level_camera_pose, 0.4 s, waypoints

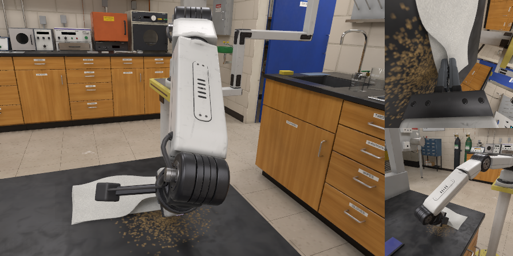R -42 275 408, -29 62 73, -23 -78 58, 2. Camera 1194, 1 34 94, 100 -4 0
R490569352471562573477422558002

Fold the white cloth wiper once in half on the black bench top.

R490568352471562573477422558015
